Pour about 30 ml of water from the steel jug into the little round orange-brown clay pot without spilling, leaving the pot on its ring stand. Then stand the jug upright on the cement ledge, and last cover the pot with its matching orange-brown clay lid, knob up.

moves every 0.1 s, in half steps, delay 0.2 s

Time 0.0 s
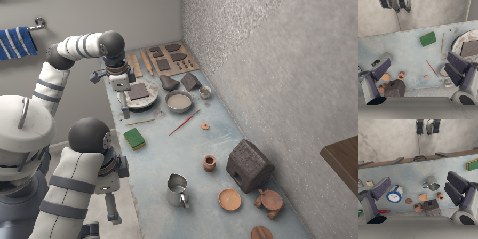C549 R463644316500600500479500598120e444615258 L456652401500600500479500598120e402625430

hold
R501504502502502501500
R507510506507506504500
R510518509512512508500
R512522514516516511500
R515524519517520513500
R517526522521522515500e525528480
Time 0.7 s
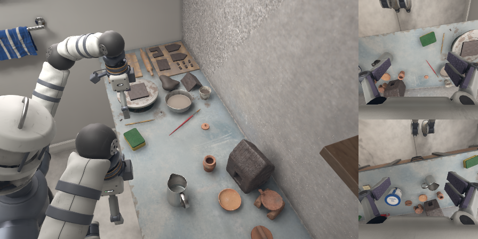C549 R464647318496600506485493599120e445616257 L456652401500600500479500598120e402625430

R518526522523524515500e532538476
R518526522524524518500e528538475
R518524522524524518500e522534475
R518522522522526517497
R520520523522526517500
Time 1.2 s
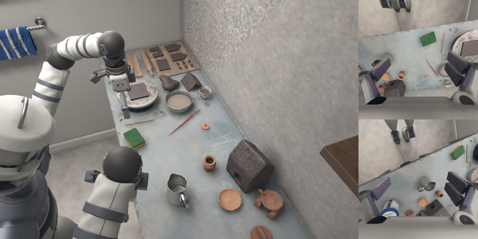C549 R469653324486595527508474596120e451624252 L456652401500600500479500598120e402624430

R520522523522524517500
R522524523525526516495
R520524523523526515494
R520524523523526515500
R520526523522526517497
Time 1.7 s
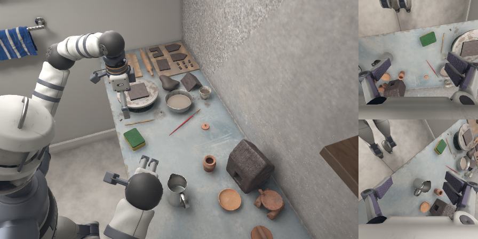C549 R474659330481585550535459584112e455631246 L456652401500600500479500598120e402625430

R521526521522526517500
R519526520523526515497
R518528522523528515500
R517528522523526515497
R517526522521526515500e503536476
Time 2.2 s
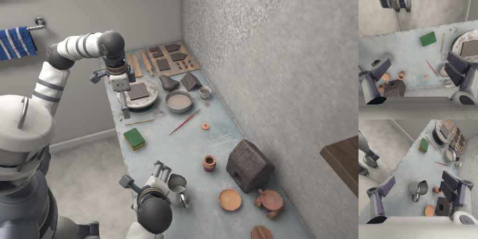C549 R479666335483572568558452566105e456639239 L456652401500600500479500598120e402625430

R515524519521528515497e501532477
R515524519521528515500
R515524521521528515500
R515522521519530514500
R513520519517530513495
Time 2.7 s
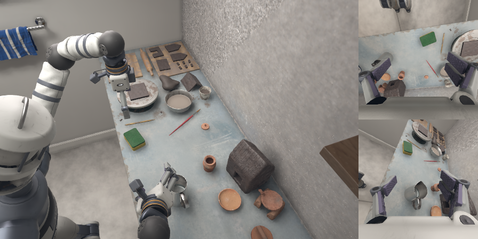C549 R484673342494554584580452536098e457647233 L456652401500600500479500598120e402625430

R512518516517530513500
R514516517516532515500
R514514517514532515500
R514514515512532514500
R515514513511532514500
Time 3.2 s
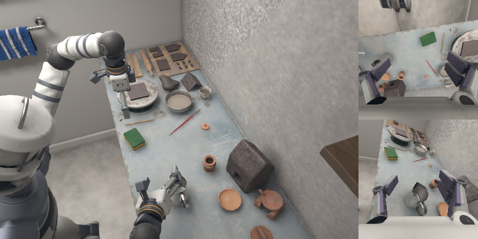C549 R488678347513540591592460504093e456646232 L456652401500600500479500598120e402625430

R517514511509532513500
R518514510507534512500
R519512508507536512500
R519512508505536512500
R517512507502536513500e483452572
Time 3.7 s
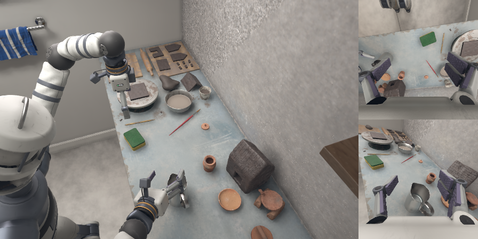C549 R492682350535535587593473474093e452630243 L456652401500600500479500598120e402625430

R512512508502536513500e485464564
R508512507503536511500e488470563
R505512506503536511500e489476559
R501512502503536511500e490482553
R496514499503534511500e492490548
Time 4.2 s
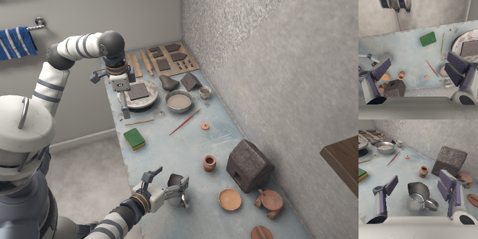C549 R495685351557537573581485444093e448618261 L456652401500600500479500598120e402625430

R490512497503534511500e491490545
R485512494505536512500e491492545
R482512490505536510500e496498541
R481512486505532506500e504504528
R484508485505526504500e512510514
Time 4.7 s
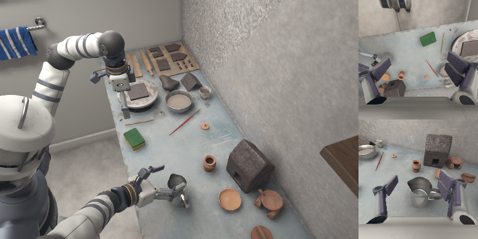C549 R494688351572541555563494422093e446615273 L456652401500600500479500598120e402625430

R486504485503518503500e513512504
R491502489501512502500e513510500
R495502494502508501500e513512498
Re514512496
hold
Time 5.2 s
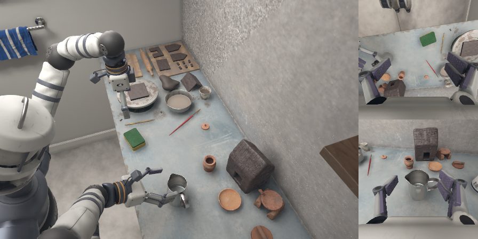C549 R490690347581542540544499410093e448617277 L456652401500600500479500598120e402625430

R500498500e511510491
Re513512491
hold
R500500500
hold
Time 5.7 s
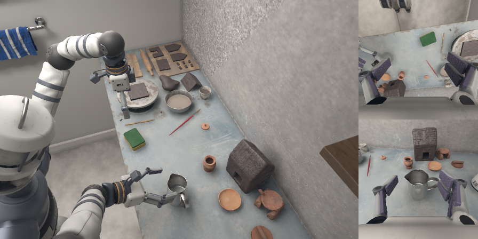C549 R489690347582542539543500410093e451620275 L456652401500600500479500598120e402625430

R500502500500500500497
R500510500501500498500e512514502
R500524500502500494500e532534505
R500538500505500489500e542550521
R500546500510500482500
R498552499511500476500
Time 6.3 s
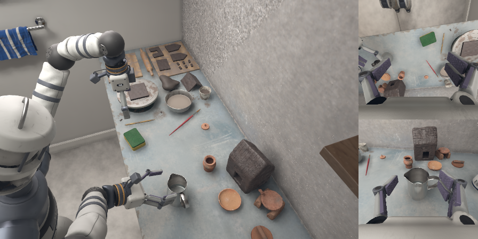C549 R489692347583541539543499410093e455623276 L456652401500600500479500598120e402625430

R498552501515500471500
R499546504515500469500
R503538505515500469500
R516528511511500476500e509554547
R531520515e500530527
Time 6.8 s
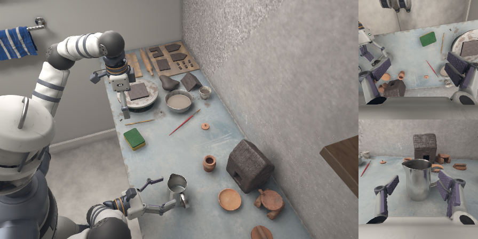C549 R489706347589514543543500410090e464642290 L456652401500600500479500598120e402625430

R539512518
R537506517500502500500
R530502513
R521500508
R513500504
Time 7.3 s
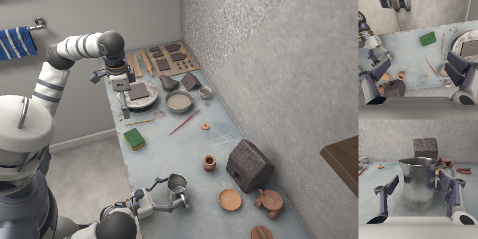C549 R497710351590505543543500410090e466650297 L456652401500600500479500598120e402625430

hold
hold
R500500500499500502467
hold
hold
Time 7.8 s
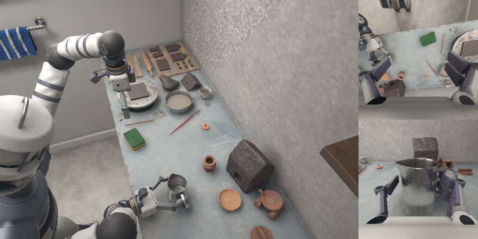C549 R500710352590505543543500410091e466650296 L456652401500600500479500598120e402625430

hold
hold
hold
hold
hold
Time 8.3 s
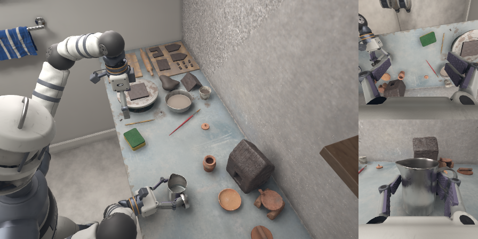C549 R500710352590506543543500410080e466650296 L456652401500600500479500598120e402625430

R504488501
R510474503
R521460506499504498500
R530454511497510497500
R534458512489514495500e482468511
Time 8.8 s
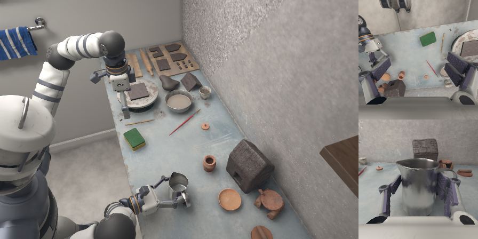C549 R501707352590506542543500409080e465648295 L456652401500600500479500598120e402625430

R533468510478514491500
R531480509470512489500
R531484509468512488500
R532486512466512488500
R530490511465512490500
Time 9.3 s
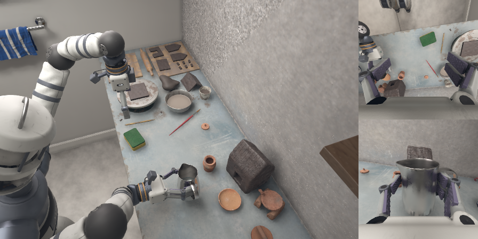C549 R510698355595506530531481407080e461641297 L456652401500600500479500598120e402625430

R532492512465512492500e491506524
R532494512465512492500e500514515
R532496512467512492500e505522512
R532498512464512494500e507528512
R531502514464512494500e506532514
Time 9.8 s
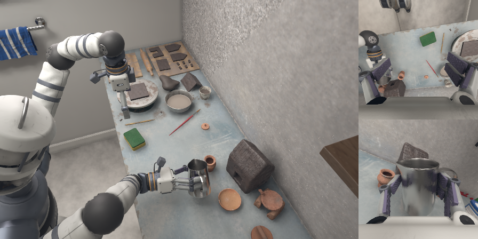C549 R518696358598505518519453414080e458641304 L456652401500600500479500598120e402625430

R531502514466510494500e506534516
R530504513468508497500e506534514
R526506512470506497500e508532507
R523508513474504496500e509536505
R523510513480502498500e508536502
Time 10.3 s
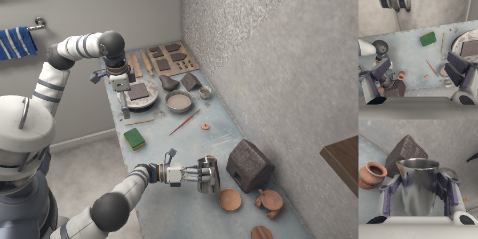C549 R527697362600504505507426433080e460650308 L456652401500600500479500598120e402625430

R517512511488500498500e508532500
R514504508492500498500e504522501
R507510506e507524496
R503502503
hold
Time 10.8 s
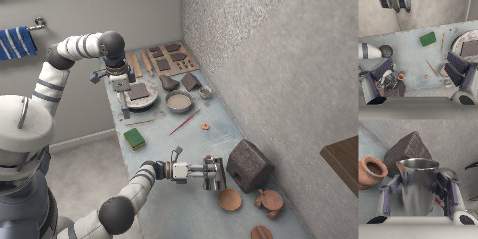C549 R532699365600503503504418444080e462658309 L456652401500600500479500598120e402625430

hold
R500498500
hold
hold
hold
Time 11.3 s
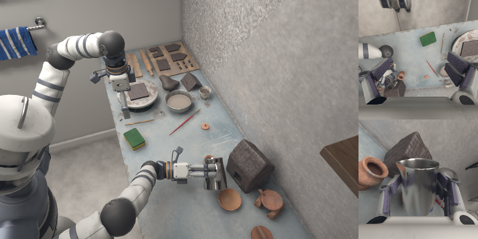C549 R533700365600503503504418444080e462660308 L456652401500600500479500598120e402625430

hold
hold
hold
hold
R499502502488500497500
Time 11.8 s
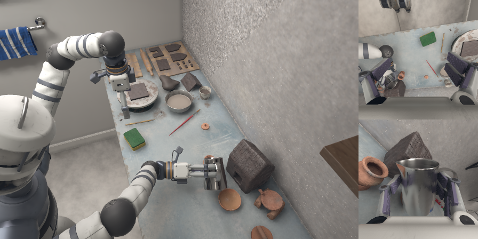C549 R533700365600503503504418444080e462660308 L456652401500600500479500598120e402625430

R499504504478502496500e500518508
R498506508474502496500
R500506508476500497500e498514508
R499504510476500497500e499516504
R500502508476500497500e501518502
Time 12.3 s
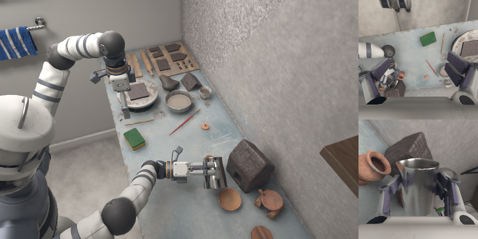C549 R532701366600501502502410456080e462662310 L456652401500600500479500598120e402625430

R498500506482500499500e501512502
R499498504488500498500
hold
R500498500496498499500
R500498500
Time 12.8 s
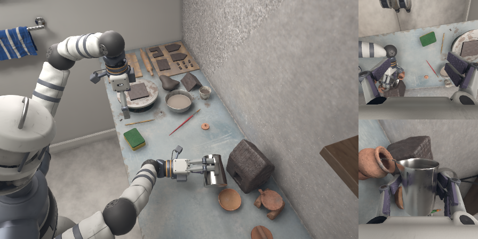C549 R532701368600500501500404471080e462666311 L456652401500600500479500598120e402625430

R500498500498500501500
hold
R499498502496500499500
hold
hold
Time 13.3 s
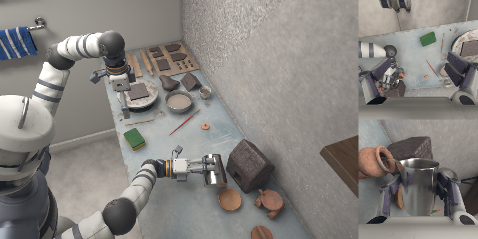C549 R532701368600500502501404473080e462665311 L456652401500600500479500598120e402625430

R498498499498500499500
hold
R500498500498500499500
R500498500496500499500
Re504506495
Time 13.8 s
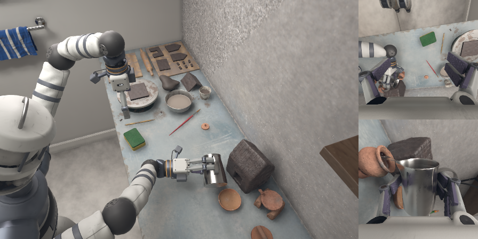C549 R532701368600499502500403475080e462665311 L456652401500600500479500598120e402625430

R499496502
R500498500498500499500
hold
R501502496510500501500
R502504494522500502500
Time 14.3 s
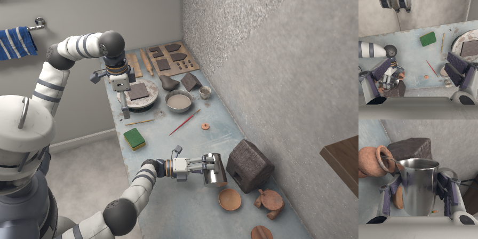C549 R532701368600499502500403477080e462666311 L456652401500600500479500598120e402625430

R500502492527500502500
R499496489527500502500e512506481
R501492490527500502500
R501492490527500502500
R500494494522500502500
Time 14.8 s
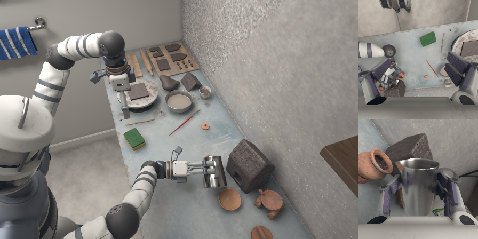C549 R532701366600501502502409458080e464667308 L456652401500600500479500598120e402625430

R501494496516500501500
R501496498
hold
hold
hold
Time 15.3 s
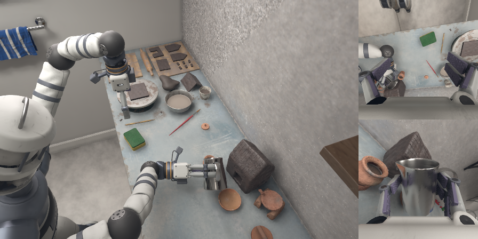C549 R533700365600501502503417444080e465667305 L456652401500600500479500598120e402625430

hold
hold
R500498500
hold
hold
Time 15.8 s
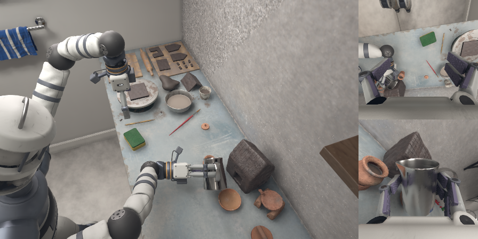C549 R532700365600501502502417445080e465667305 L456652401500600500479500598120e402625430

hold
hold
R490492493506500502500
R479486485512500502500
R474486484518500501500
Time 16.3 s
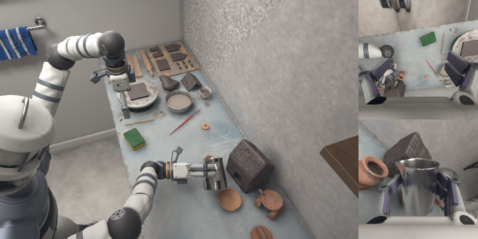C549 R532700365600501502502417445080e465667305 L456652401500600500479500598120e402625430

R475488486525498501500
R474490488530494503500
R472492488534492504500
R469494485536490505500
R469494486536490505500
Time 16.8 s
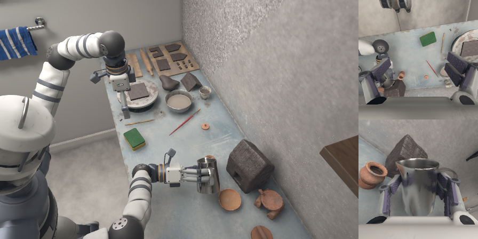C549 R525697361600504506507431428080e468664298 L456652401500600500479500598120e402625430

R469496486536490505500
R468500488536488505500
R468502488536488506500
R468504488537488509500
R467504490537490509500
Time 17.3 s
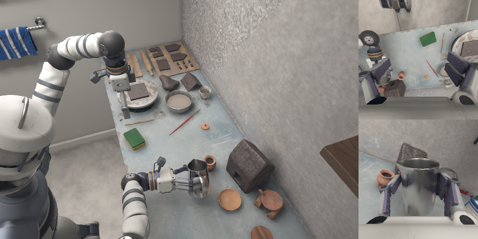C549 R517696357598505518518459411080e471665288 L456652401500600500479500598120e402625430

R467508490537488509500
R465512490535486510500
R462518489532486512500
R458530487521484506500
R458542487510482503500
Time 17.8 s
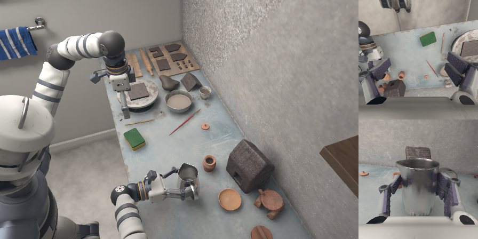C549 R508699354595506531531492405080e473670278 L456652401500600500479500598120e402625430

R465546490502486501500
R478540496
R490528499500498500500
R496516499
hold
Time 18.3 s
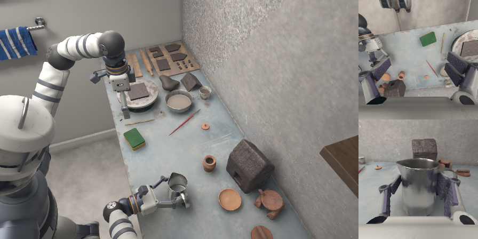C549 R500709352591506541541499409080e473677273 L456652401500600500479500598120e402625430

R500502500
hold
hold
R500502500502500501511 L511510505
L526522512501500498500
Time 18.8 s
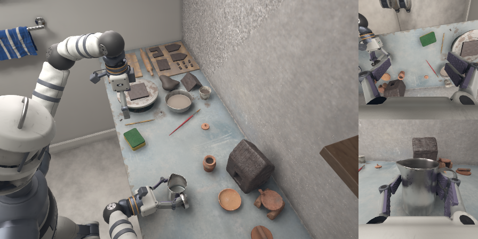C549 R499710352591506541541498409080e473678273 L456652401500600500479500598120e402625430

L540532518504498495500
L550540521504498493496
L561548526505498491500
L570554531506498487486
R491500495e501494502 L575556535506496487500
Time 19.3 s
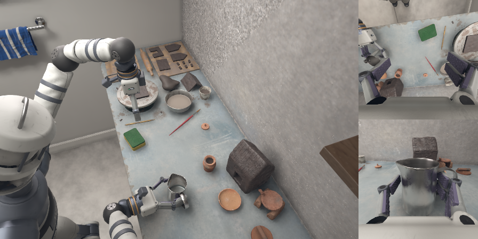C549 R499710352591506541541499409083e473678273 L463658405503600502478499598120e405627430

R478498489 L576556533506496487475
R465498483 L576558533506498487500
R458496481 L576556533506498487487e534528498
R461498482 L575556535508498488500e535530496
R472498488 L575556535508498488484e536530492
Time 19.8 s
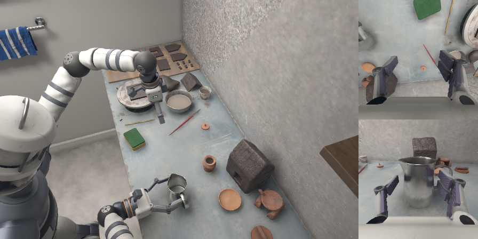C549 R494710349591506541542499409091e473678273 L484675414512599507476496597091e413632429

R485500494 L574556532506496487500
L576558533506496485487
R500500500 L576556533506498485500
L576556533508498486495
L574558532508496486500
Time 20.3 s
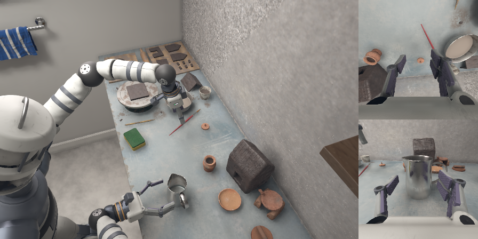C549 R489710347591506541541499409091e473679273 L504690423521597512473494596058e424640426

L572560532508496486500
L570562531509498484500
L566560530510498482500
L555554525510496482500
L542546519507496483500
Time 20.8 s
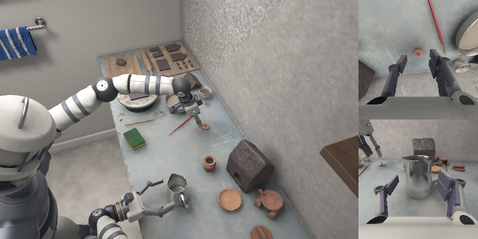C549 R489710347591506541541499409091e473679273 L522705431531593519470491595054e436651418

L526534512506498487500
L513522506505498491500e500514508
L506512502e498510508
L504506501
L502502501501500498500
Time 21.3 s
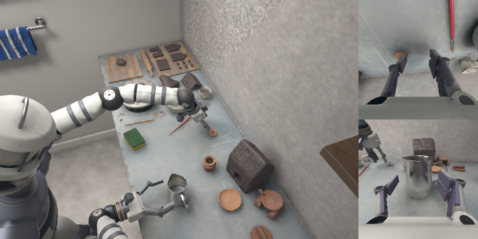C549 R489710347591506541541499409091e473679273 L530715434540588525467489594054e440660415

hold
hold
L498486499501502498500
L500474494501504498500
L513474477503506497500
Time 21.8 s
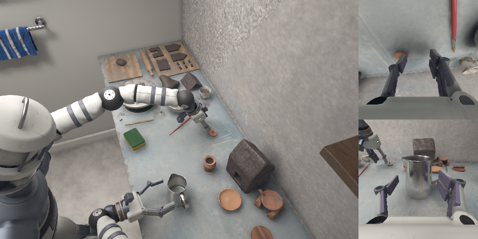C549 R489710347591506541541499409091e473679273 L530715434541588525467489594054e440660416

L530486461504508495500
L535504458504506493500
L531516465502506494500
L521520477501504496500
L514518489501504496500
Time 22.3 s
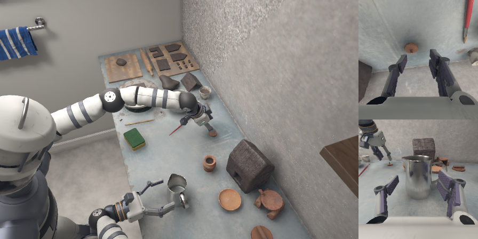C549 R489710347591506541541499409091e473679273 L536712427546585525471488595053e441659412

L505510497
hold
L500500500
hold
hold
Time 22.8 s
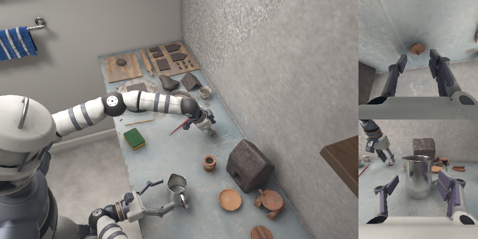C549 R489709347591506541541499409091e473679273 L538715425548584524473488596054e443661410

hold
hold
L500504500
L502508501
L502512501
